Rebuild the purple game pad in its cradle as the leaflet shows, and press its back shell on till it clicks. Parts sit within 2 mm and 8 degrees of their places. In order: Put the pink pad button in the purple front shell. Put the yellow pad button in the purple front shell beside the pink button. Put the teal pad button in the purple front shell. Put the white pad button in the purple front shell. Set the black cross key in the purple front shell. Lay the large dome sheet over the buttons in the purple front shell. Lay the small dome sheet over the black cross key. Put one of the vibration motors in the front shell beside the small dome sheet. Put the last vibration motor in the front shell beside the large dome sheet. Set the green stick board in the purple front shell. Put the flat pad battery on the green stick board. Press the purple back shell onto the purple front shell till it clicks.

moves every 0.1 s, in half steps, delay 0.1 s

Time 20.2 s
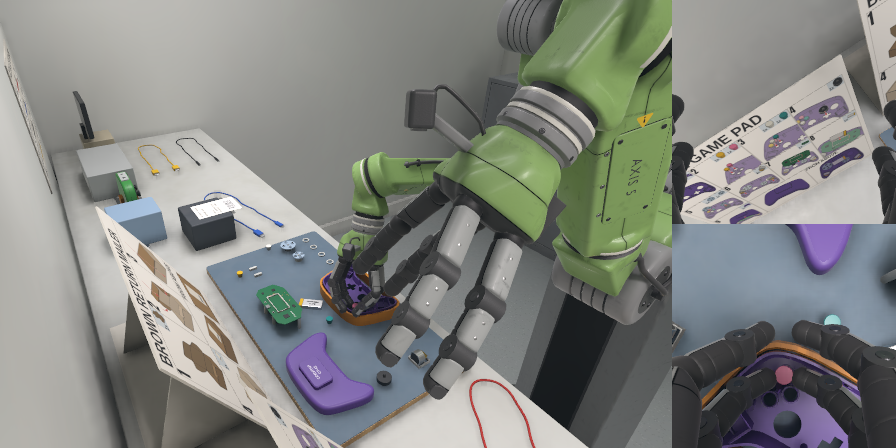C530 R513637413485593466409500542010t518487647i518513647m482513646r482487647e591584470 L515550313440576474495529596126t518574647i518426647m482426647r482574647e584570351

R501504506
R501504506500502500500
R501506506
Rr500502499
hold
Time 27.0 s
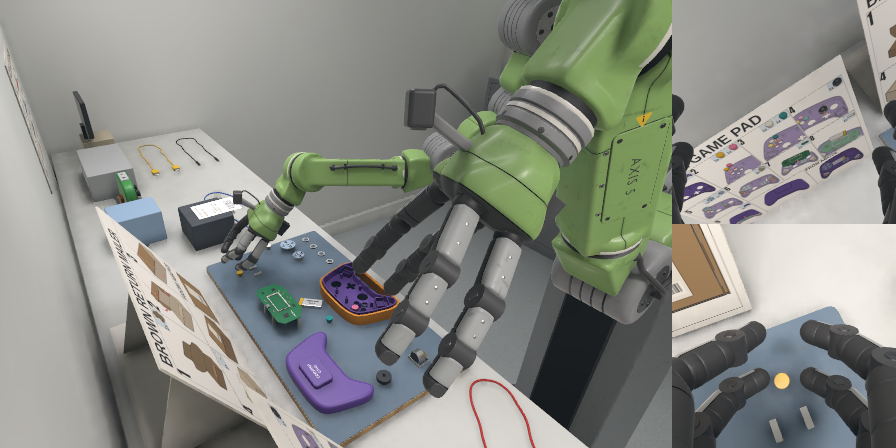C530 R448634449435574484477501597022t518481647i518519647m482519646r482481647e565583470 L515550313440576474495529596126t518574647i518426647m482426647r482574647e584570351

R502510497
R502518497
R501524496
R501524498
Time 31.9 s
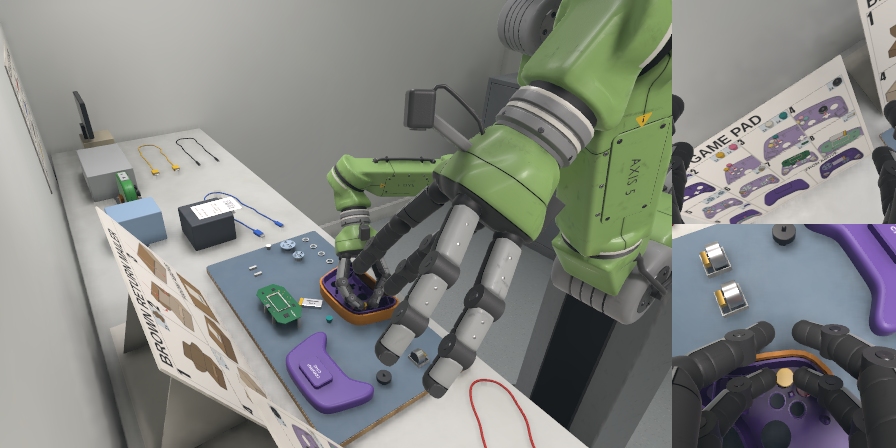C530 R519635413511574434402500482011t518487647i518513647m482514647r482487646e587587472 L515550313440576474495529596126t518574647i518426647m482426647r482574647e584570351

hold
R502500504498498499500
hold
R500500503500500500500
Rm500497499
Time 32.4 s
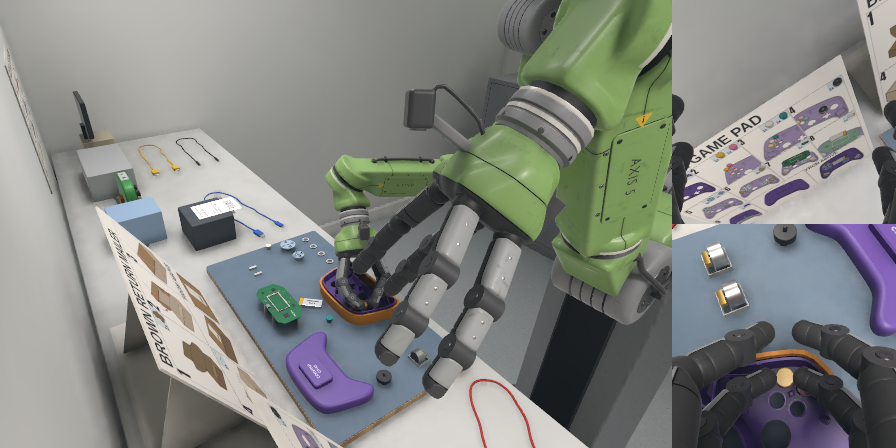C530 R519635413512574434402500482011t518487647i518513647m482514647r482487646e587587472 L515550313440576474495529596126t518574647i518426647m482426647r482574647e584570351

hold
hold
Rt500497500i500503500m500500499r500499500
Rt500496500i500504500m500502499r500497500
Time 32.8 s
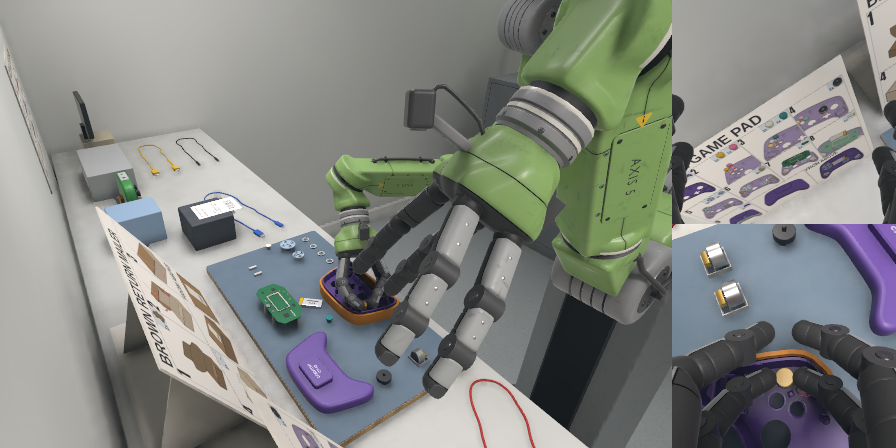C530 R519635413512574434402500482011t518486647i518514647m482513647r482486646e587587472 L515550313440576474495529596126t518574647i518426647m482426647r482574647e584570351

Rm500503499r500497500
Rm500503500r500496500
hold
hold
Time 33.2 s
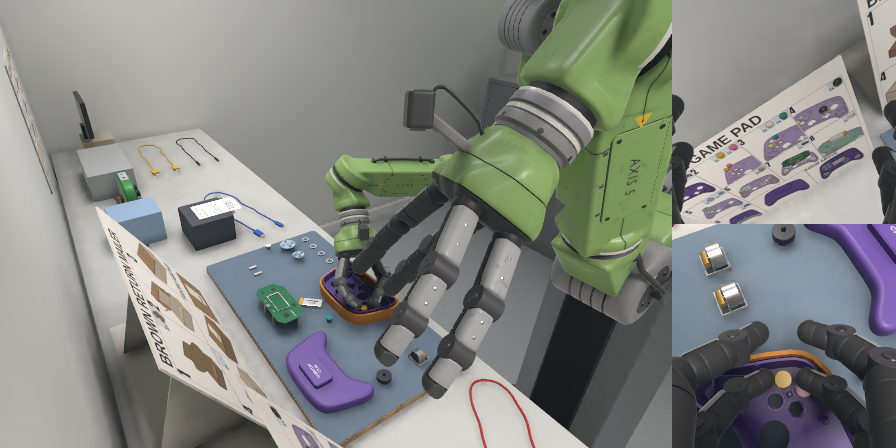C530 R519635413512574434402500482018t518483647i518517647m482516646r482484646e587587472 L515550313440576474495529596126t518574647i518426647m482426647r482574647e584570351

Rm500501501r500496501
R502498501t500498500i500501500m500503501r500495501
R500488500500506500500r500494501
R496478499502514501500i500501500
R487470498504528501500r500499500
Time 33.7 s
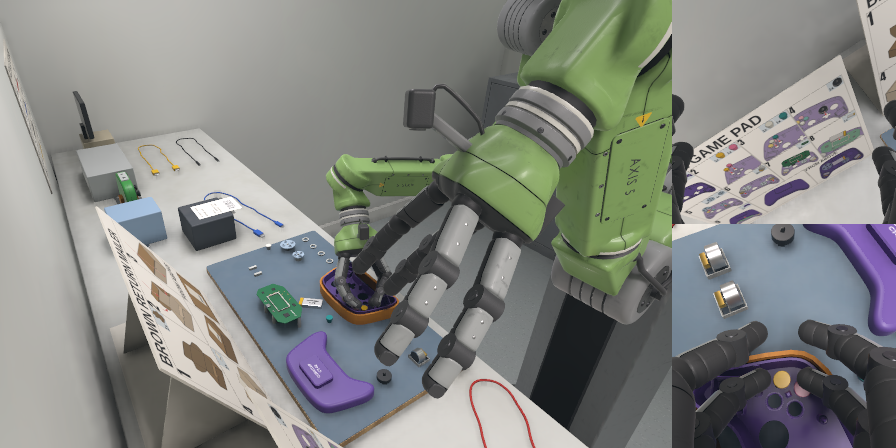C530 R519634413510574434401500485021t518481647i518518647m482518647r482480647e588586472 L515550313440576474495529596126t518574647i518426647m482426647r482574647e584570351

R479470495507542500500r500502500
R474480491507552500500
R471492492508560499500
R469498492508562499500
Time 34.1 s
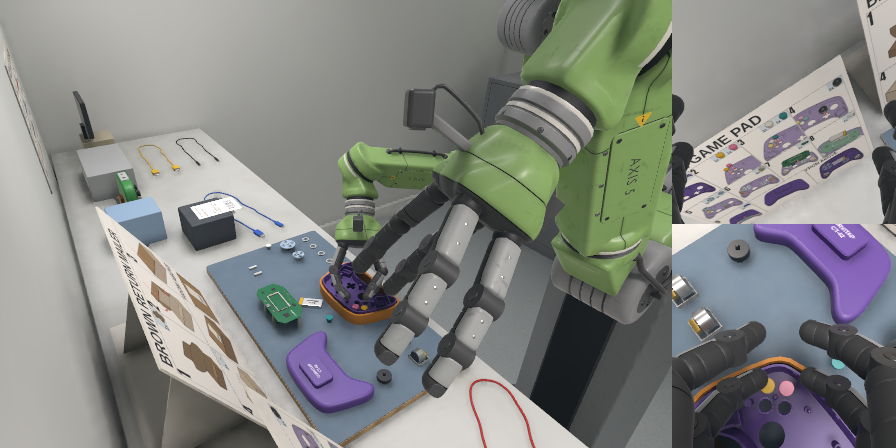C530 R512629411486579440403501524021t518481647i518518647m482519647r482481647e594586473 L515550313440576474495529596126t518574647i518426647m482426647r482574647e584570351

R468500494508562499500
R468500494507562497500
R468500494508562496500e491502491
R470508493506556495500e485502487
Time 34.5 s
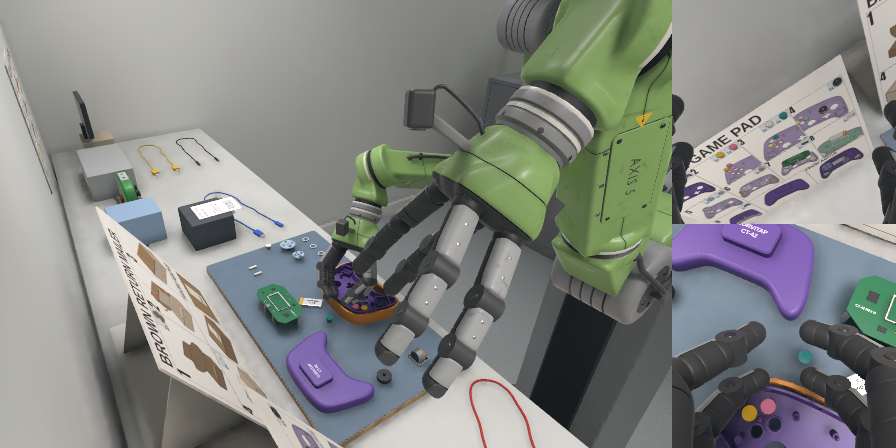C530 R505629410466582454420501560021t518481647i518518647m482519647r482481647e595586472 L515550313440576474495529596126t518574647i518426647m482426647r482574647e583570351

R475518494505548496500e483502485
R484522498504534498500
R492520501501522498500
R496510502
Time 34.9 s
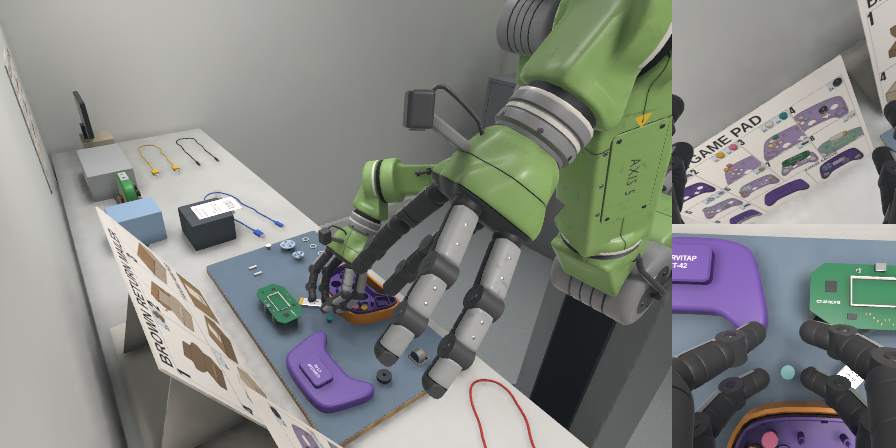C530 R499633410456585469442500582021t518481647i518518647m482519647r482481647e592586470 L515550313440576474495529596126t518574647i518426647m482426647r482574647e583570351

hold
R502498501
hold
R502500501
R502512501500502500500
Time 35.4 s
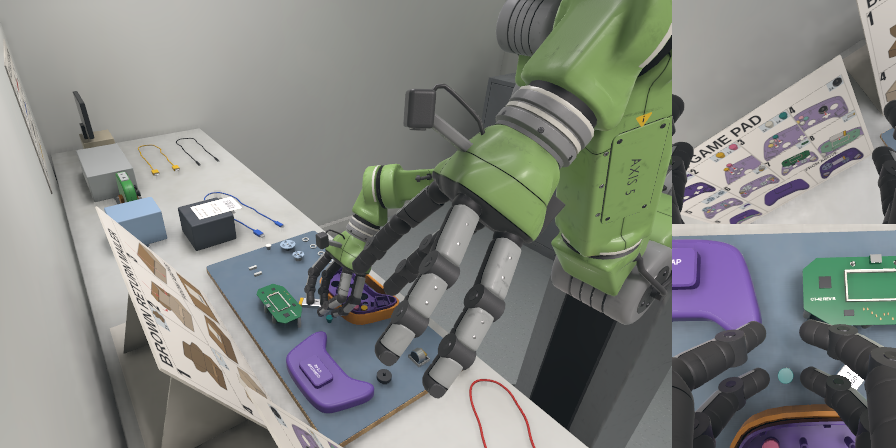C530 R499634410456585470444500583021t518481647i518518647m482519647r482481647e592586470 L515550313440576474495529596126t518574647i518426647m482426647r482574647e583570351

R502524501
R502526501
R502522504
R502516504
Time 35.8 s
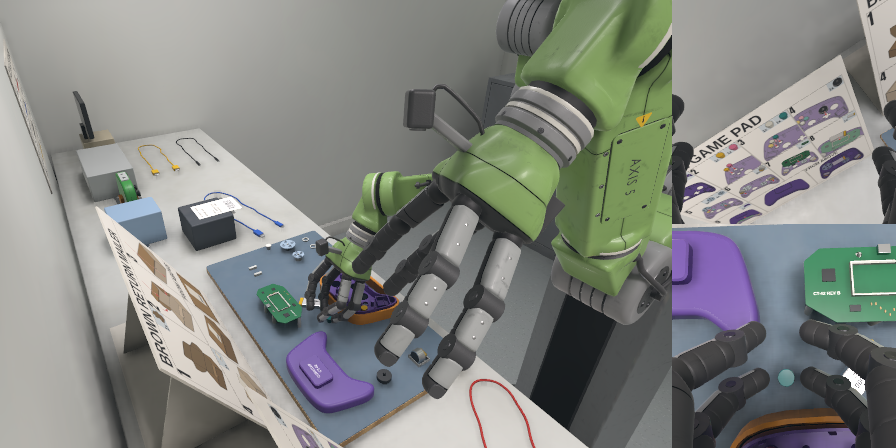C530 R499640410456585471445500584021t518481647i518518647m482519647r482481647e592587470 L515550313440576474495529596126t518574647i518426647m482426647r482574647e583570351

R502510501
R502504501
hold
Rm500499500
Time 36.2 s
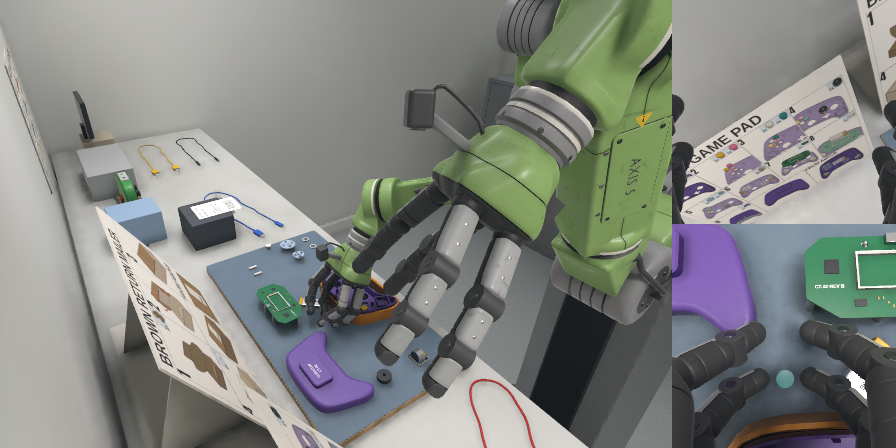C530 R499641410456585471445500584021t518481647i518518647m482519647r482481647e592588470 L515550313440576474495529596126t518574647i518426647m482426647r482574647e583570351

hold
Rt500503500i500496500m500497500r500503500
Rt500505500i500495500m500495500r500505500
R502502501t500505500m500495500r500505500
Rt500503499i500496498m500495498r500504499
Rt500502499i500496498m500494498r500504498
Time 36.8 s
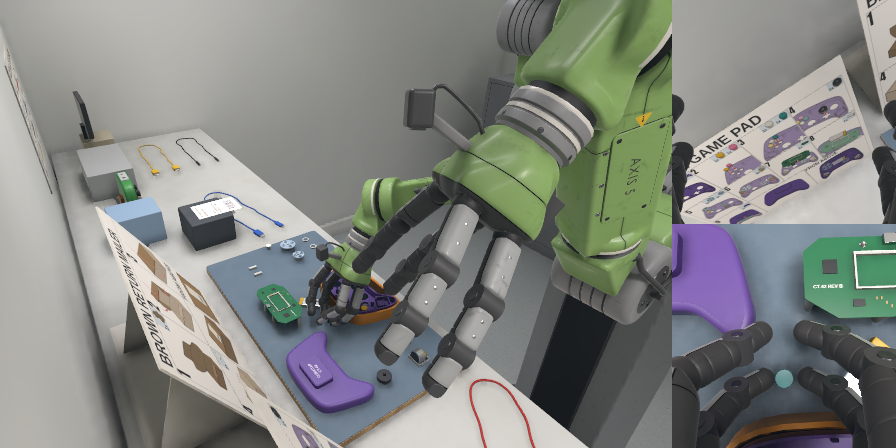C530 R499641410456585471445500584011t518486647i518514647m482517647r482486647e592588470 L515550313440576474495529596126t518574647i518426647m482426647r482574647e583570351

R503502500t500501500i500499500m500496500r500501500
Ri500501501
hold
R502500501500498500500m500497500
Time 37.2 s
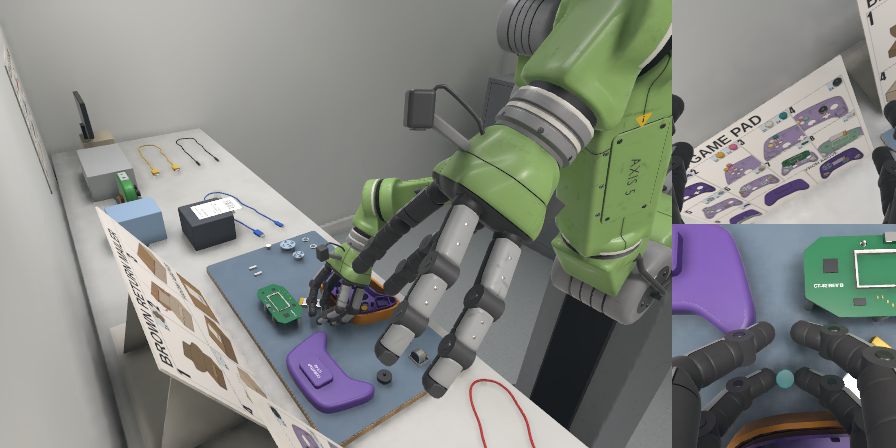C530 R499641410456585471445500584010t518487646i518513646m482514647r482486647e592588470 L515550313440576474495529596126t518574647i518426647m482426647r482574647e583570351

R503490502500494500500
R506476502500486500500r500501500
R511462505499472502500
R516456509500460500500
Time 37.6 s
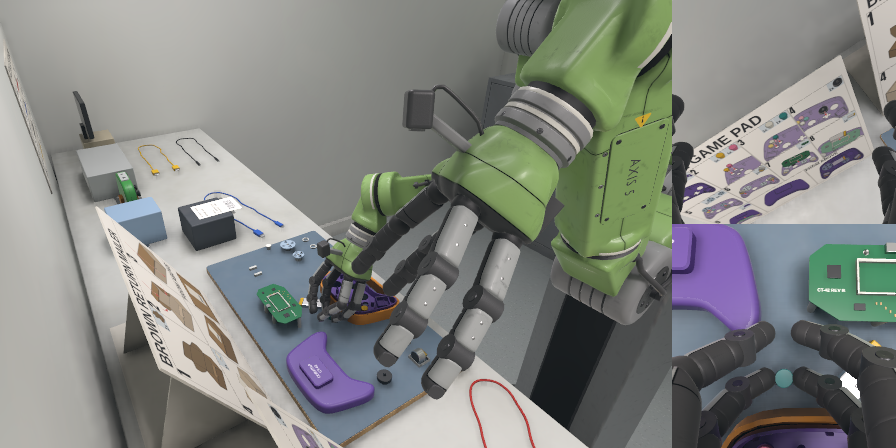C530 R501635410460585465433500574010t518487646i518513646m482513647r482486647e593587471 L515551313440576474495529596126t518574647i518426647m482426647r482574647e583570351

R517456510500450500500
R519464511500444500500
R521480512498440499500r500502499
R522492511498440499500m500499499r500503499
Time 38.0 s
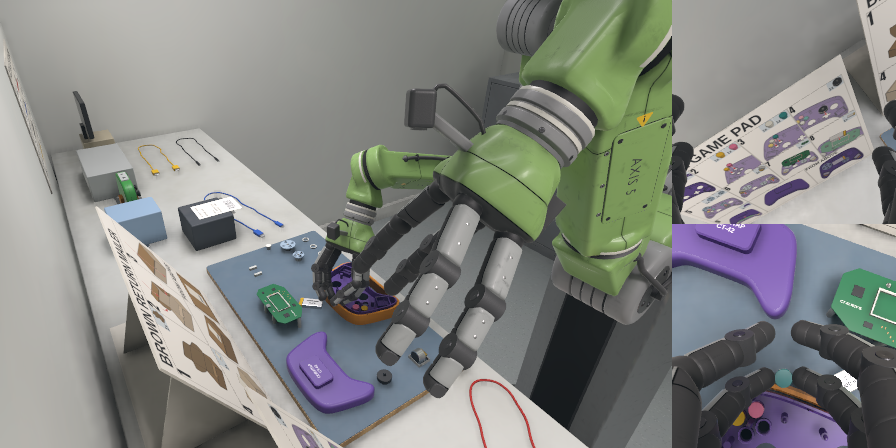C530 R506629412478585451409500540010t518487646i518513646m482513647r482486647e591585471 L515550313440576474495529596126t518574647i518426647m482426647r482574647e583570351

R522500511500440500500
R523500512501440498500
R522498514501440498500
R522498514500440500500
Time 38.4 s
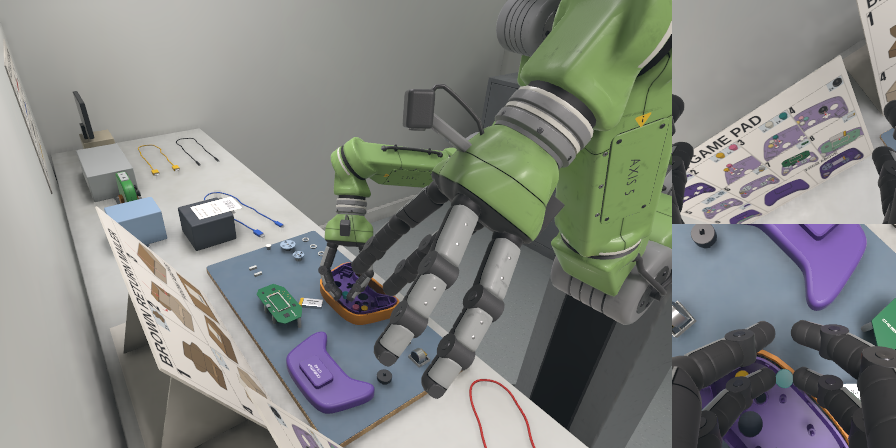C530 R510630414499585447400500502010t518487646i518513646m482514647r482486647e585583470 L515550313440576474495529596126t518574647i518426647m482426647r482574647e583570351

R522500514500440500500m500498499
R521500512501442498500r500503499
R519508511501446498500
R517516510500454500500
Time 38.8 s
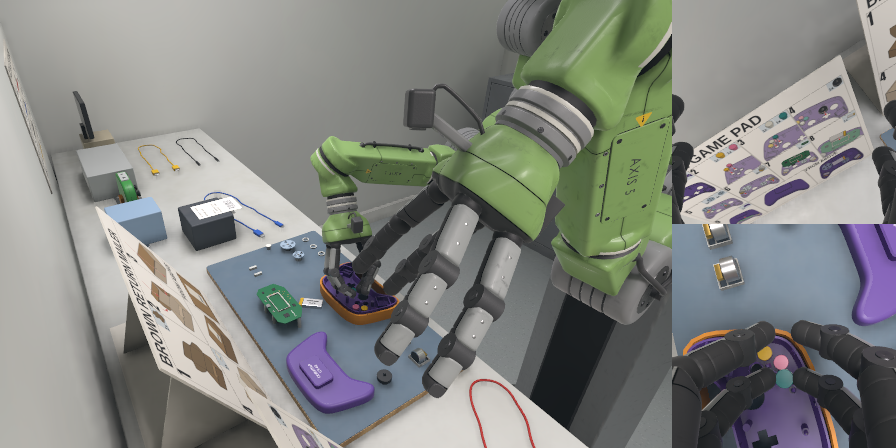C530 R515630417521585451408500460010t518487646i518513646m482513646r482486647e576581468 L515550313440576474495529596126t518574647i518426647m482426647r482574647e583570351

R514518508500468500500
R510514507500480500500
R506508505
R503502502500498500500
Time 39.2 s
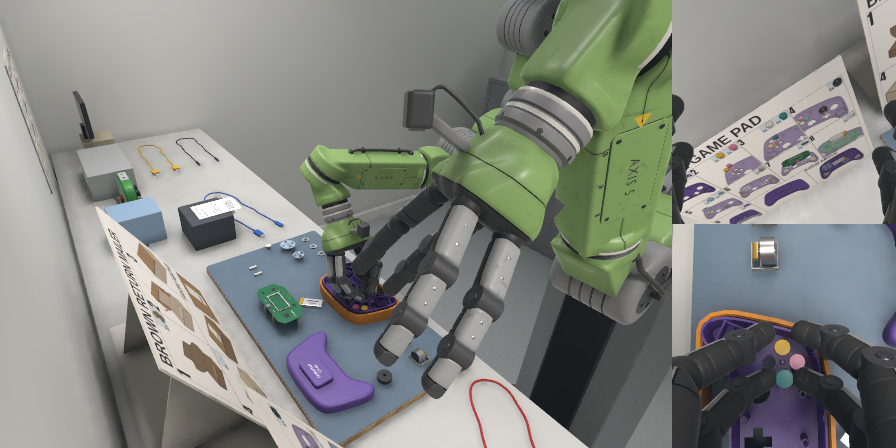C530 R517634418529585455417500445010t518487646i518513646m482513646r482487647e573580467 L515550313440576474495529596126t518574647i518426647m482426647r482574647e584570351

hold
hold
R502506501m500498500
R502514501
R502514501
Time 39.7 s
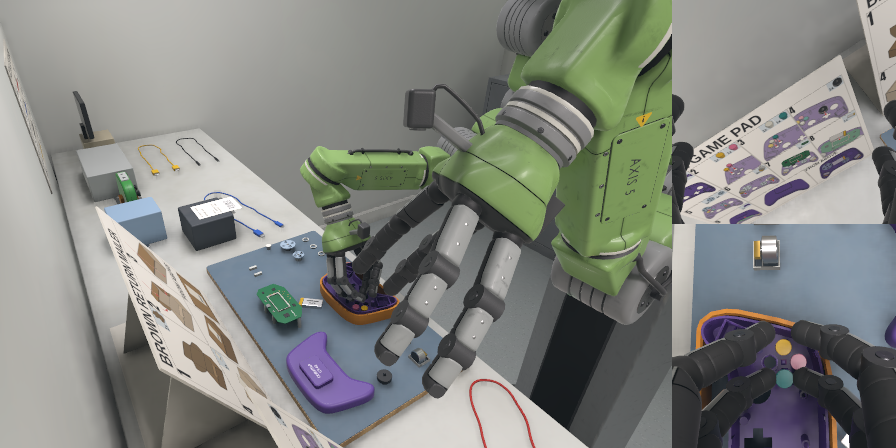C530 R517635418529585456417500445010t518487646i518513646m482514647r482487647e573581467 L515550313440576474495529596126t518574647i518426647m482426647r482574647e583570351

R502508501
hold
hold
Rm500497499
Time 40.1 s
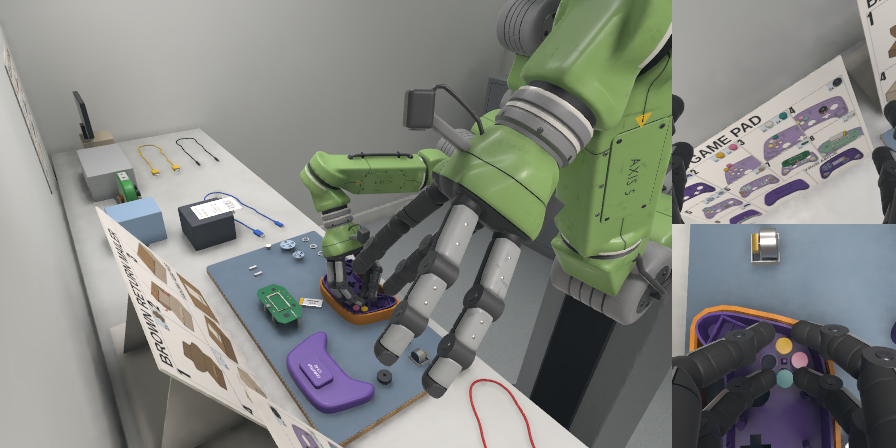C530 R517636418529585455417500445010t518487646i518513646m482514647r482487647e573581467 L515550313440576474495529596126t518574647i518426647m482426647r482574647e583570351

hold
Rt500497500i500503500m500500499r500500499
Rt500496500i500504500m500502499r500498499
Ri500504500m500503499r500497499
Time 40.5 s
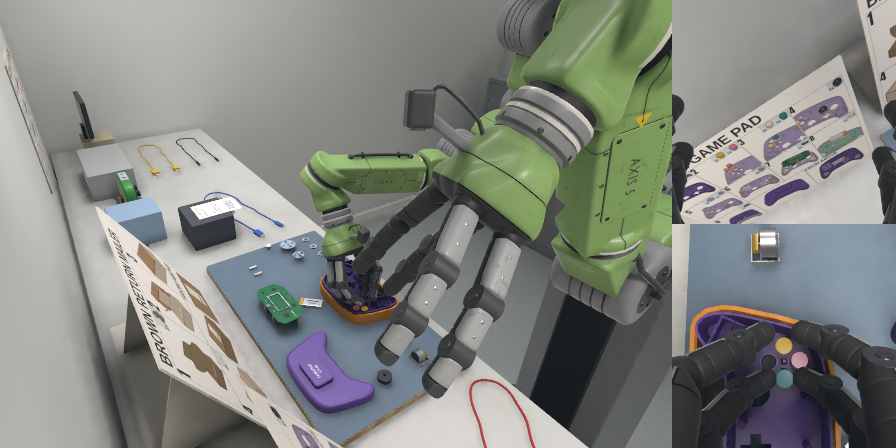C530 R517636418529585455416500445012t518486646i518514646m482514646r482486646e573581467 L515550313440576474495529596126t518574647i518426647m482426647r482574647e583570351

Rm500503500
Rm500504500r500498500
Rm500502501r500499501
Rr500499501
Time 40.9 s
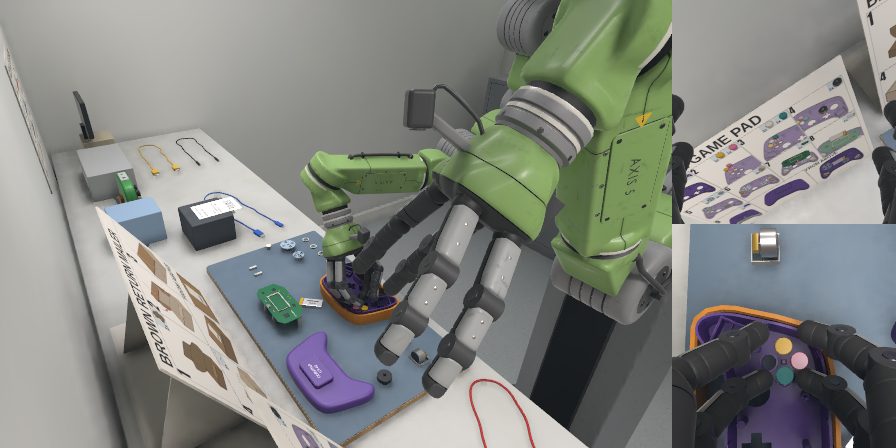C530 R517636418529585455416500445018t518483646i518517647m482517646r482483646e573581467 L515550313440576474495529596126t518574647i518426647m482426647r482574647e583570351

hold
hold
R502490501t500498500i500502500m500501500r500499500
R500478503
R497470508502506501500i500501500
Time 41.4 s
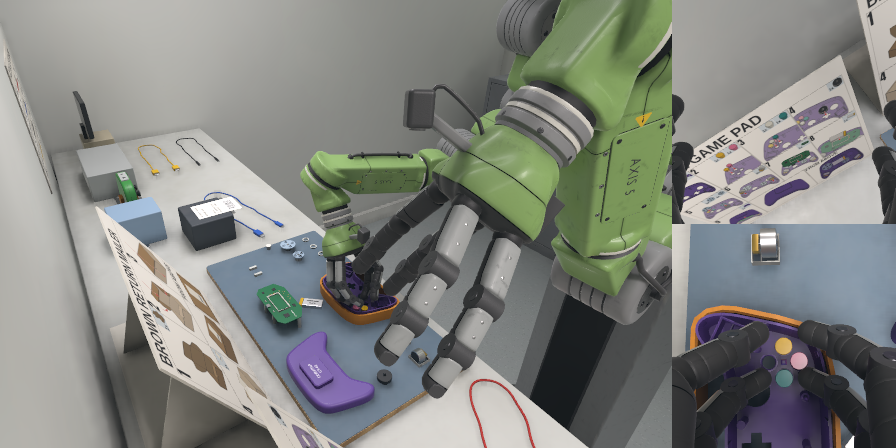C530 R517635418529585455416500445020t518482646i518518647m482518647r482482647e573581467 L515550313440576474495529596126t518574647i518426647m482426647r482574647e584570351

R488466516502514501500r500499500
R473466530502528501500
R459472542503542500500
R448484554504554501500
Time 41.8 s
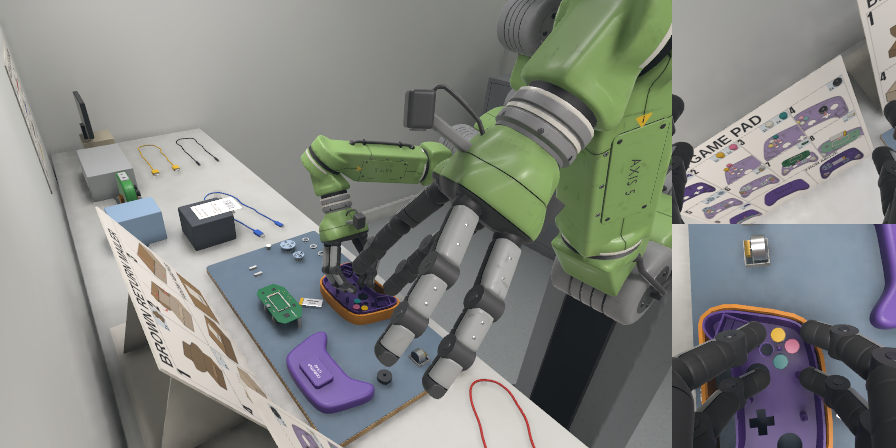C530 R511628424519586452407500463021t518481646i518519647m482518647r482481647e575579470 L515550313440576474495529596126t518574647i518426647m482426647r482574647e584570351

R441496561506560502500
R437500563506564502500
R437500563506564502500
R439500564507564500500
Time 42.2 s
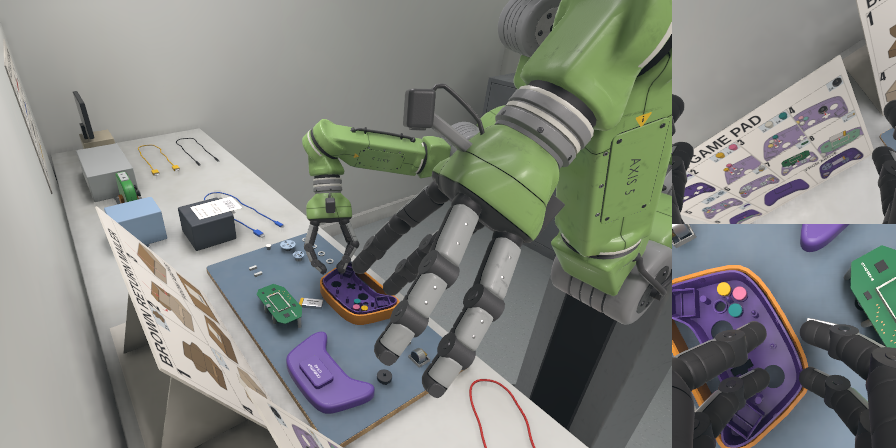C530 R499627435499587451400501503021t518481646i518519647m482518647r482481647e576579473 L515550313440576474495529596126t518574647i518426647m482426647r482574647e584570351

R439500564507564500500
R437498566506564499500
R436498567506566499500
R437500566506566499500
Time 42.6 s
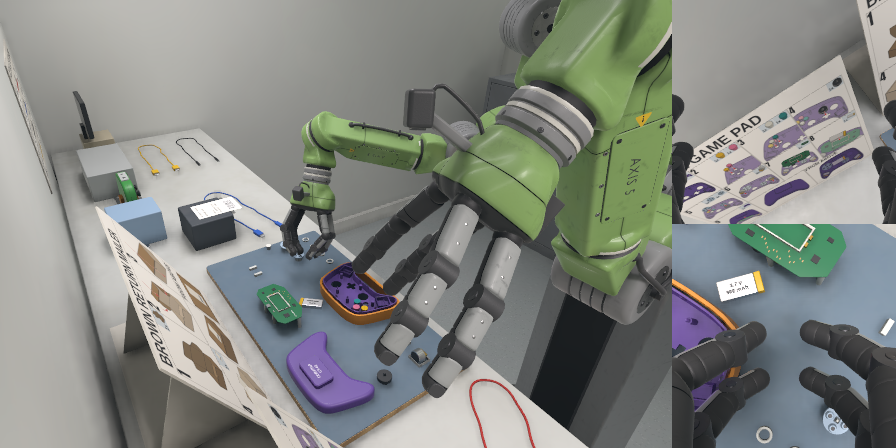C530 R483627451477590462416501554021t518481646i518519647m482518647r482481647e574579475 L515550313440576474495529596126t518574647i518426647m482426647r482574647e584570351

R437500566507564497500
R436498567505564496500
R437502566505564496500
R444514560504558498500
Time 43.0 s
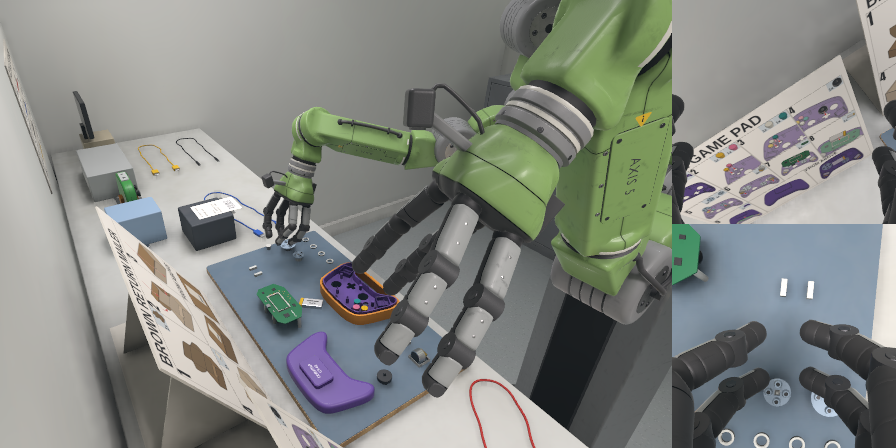C530 R468628466466592479450501586021t518481646i518519647m482518647r482481647e566577476 L515550313440576474495529596126t518574647i518426647m482426647r482574647e584570351

R452526552504550498500
R467532538503536500500
R481528523503522500500
R495516511
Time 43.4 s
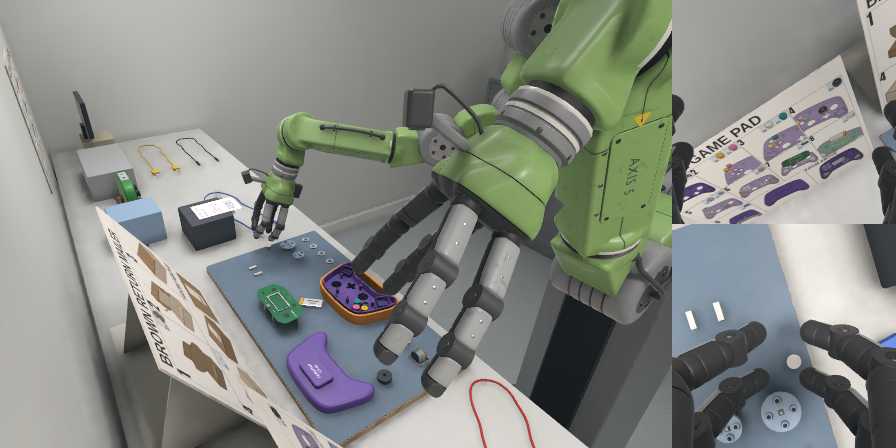C530 R461634474464593490474500597021t518481646i518519647m482518647r482481647e560576477 L515550313440576474495529596126t518574647i518426647m482426647r482574647e584570351

R500504503
hold
hold
hold
hold
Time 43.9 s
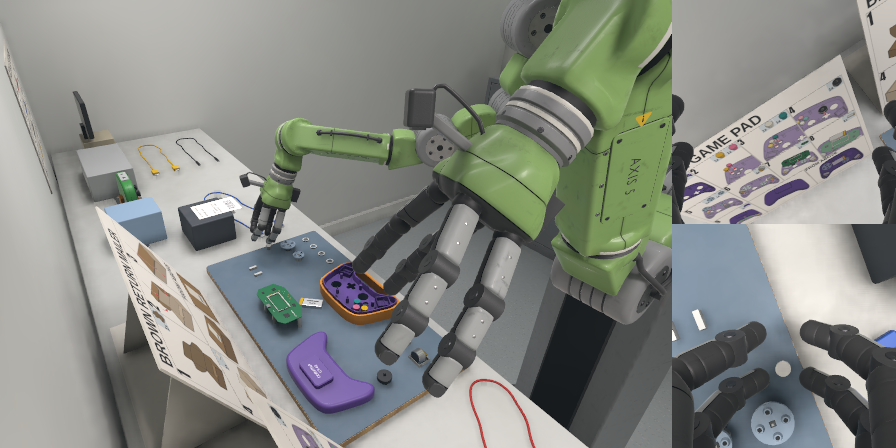C530 R460635475464593492476500597021t518481646i518519647m482518647r482481647e560576477 L515550313440576474495529596126t518574647i518426647m482426647r482574647e584570351

hold
R501498498
hold
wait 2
R503512500
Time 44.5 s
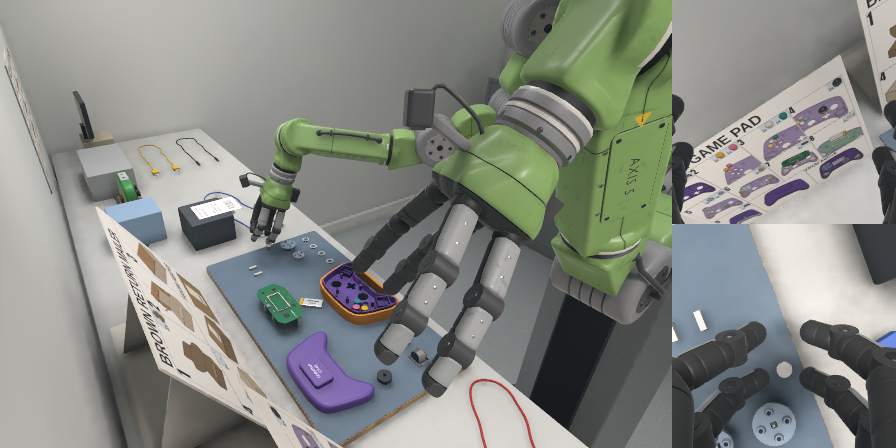C530 R460635475464593491476500597021t518481646i518519647m482518647r482481647e560576477 L515550313440576474495529596126t518574647i518426647m482426647r482574647e584570351

R501526498
R501528498
R500520500
R502516501
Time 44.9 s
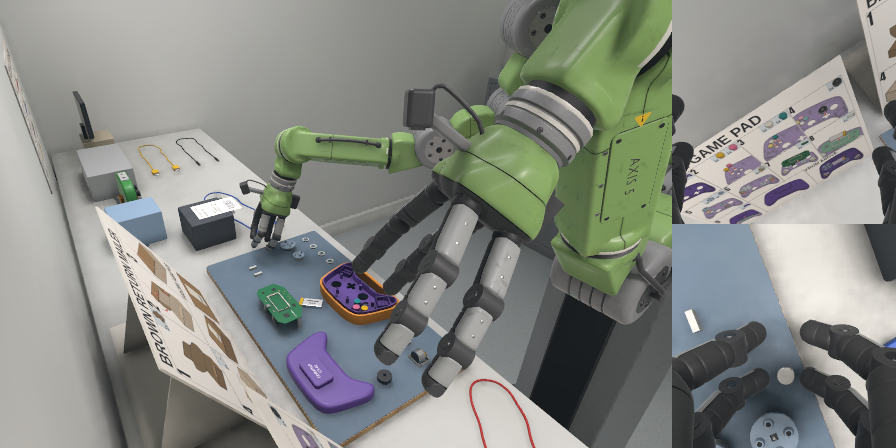C530 R460640475464593491476500597021t518481646i518519647m482518647r482481647e560577477 L515550313440576474495529596126t518574647i518426647m482426647r482574647e584570351

R502508501
R503504500
hold
hold
hold
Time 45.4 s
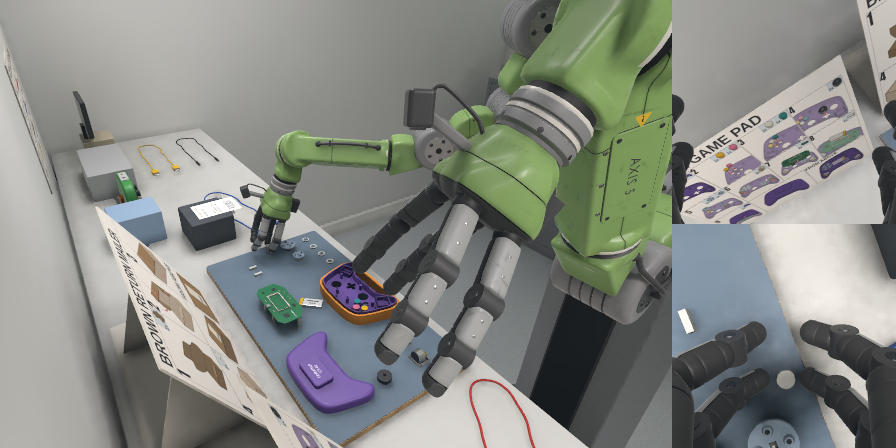C530 R460642475464593492476500597021t518481646i518519647m482519647r482482646e560578477 L515550313440576474495529596126t518574647i518426647m482426647r482574647e584570351

R503500502t500505500i500495500m500495500r500505500
R505500504
hold
Rt500502499i500496499m500496499r500505499
Rt500502499i500496499m500497499
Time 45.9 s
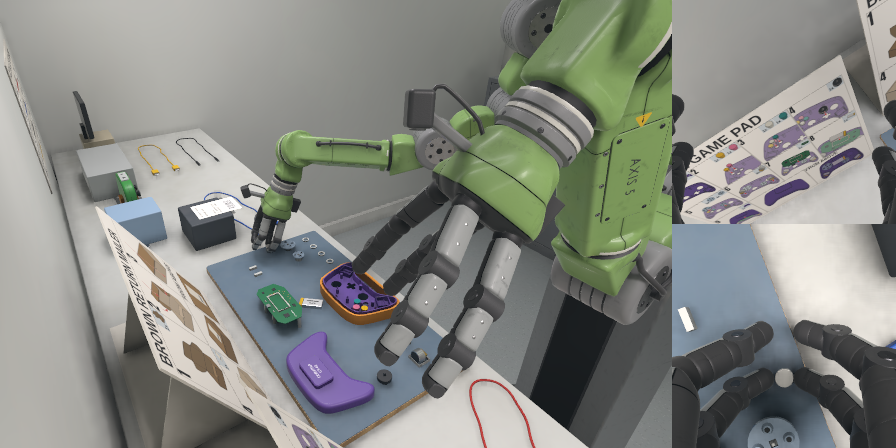C530 R460642475464593491476500597011t518487646i518513646m482513646r482485647e560578477 L515550313440576474495529596126t518574647i518426647m482426647r482574647e584570351

Rm500497499r500504499
R502492501
R503482500
R510468493
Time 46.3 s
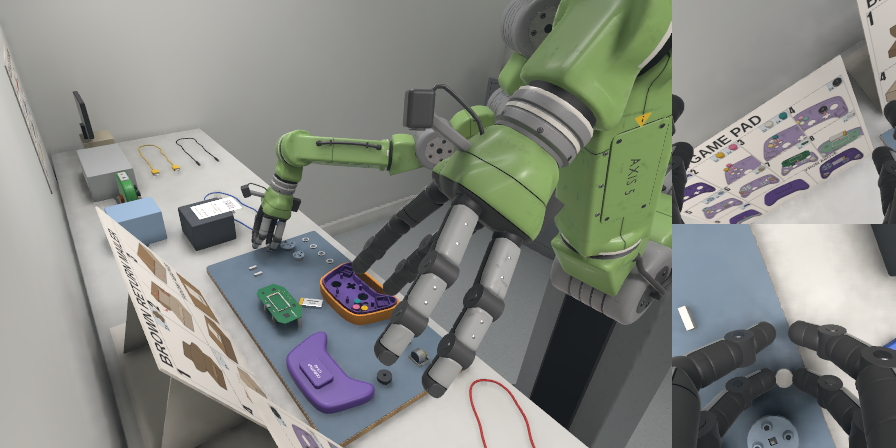C530 R460640475464593491476500597007t518488646i518511646m482513646r482486646e560578477 L515550313440576474495529596126t518574647i518426647m482426647r482574647e584570351

R520460483t500499501i500502501m500500501r500501500
R535456466500498500500
R551458450498496499500
R566464437498494499500
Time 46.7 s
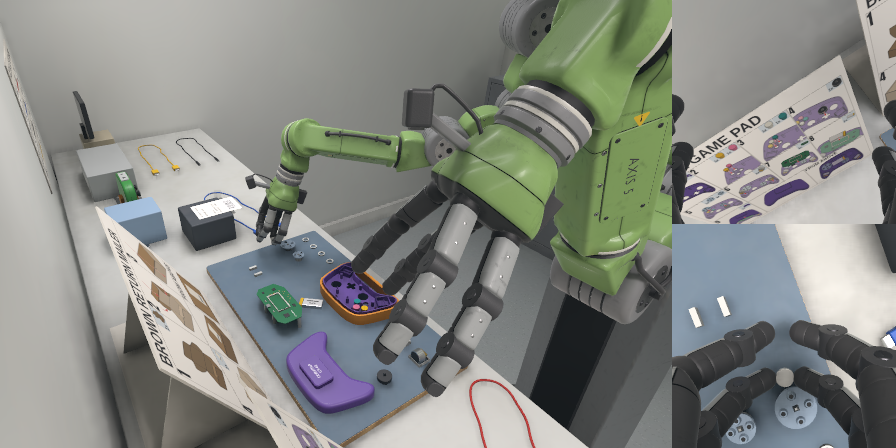C530 R467632468464593491475500597010t518487646i518512647m482514647r482486647e567577475 L515550313440576474495529596126t518574647i518426647m482426647r482574647e584570351

R572470429498492499500i500501500m500499499
R574482425498492499500
R576494426498494499500
R576500426498494499500
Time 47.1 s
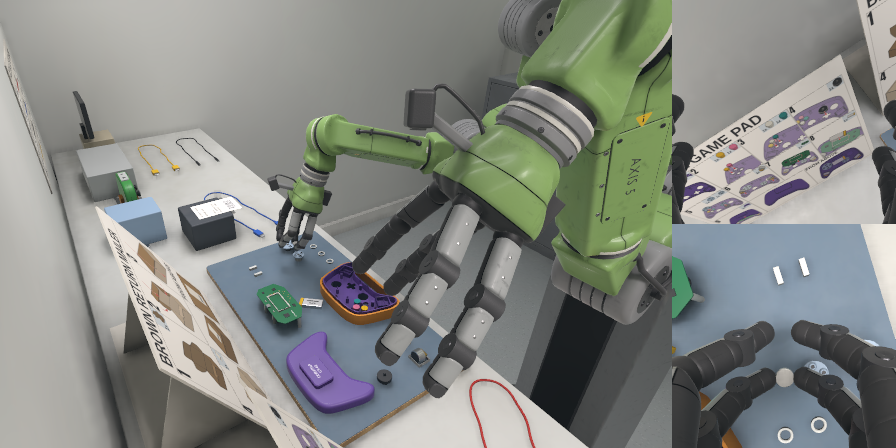C530 R483627452464593489470500595010t518487647i518513647m482514647r482486647e581578472 L515550313440576474495529596126t518574647i518426647m482426647r482574647e583570351

R574502425498492499500
R575502424498492499500m500498499
R577500425498494499500
R577500425498494499500
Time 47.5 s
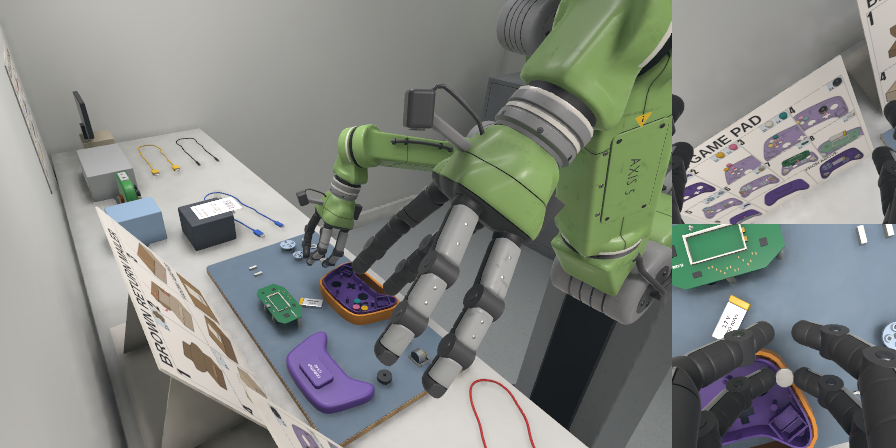C530 R499628436465593487466501594011t518487647i518513647m482514646r482486647e592578472 L515550313440576474495529596126t518574647i518426647m482426647r482574647e583570351

R575502428498492499500
R567512435r500502500
R558524444498494499500
R541530461m500499500
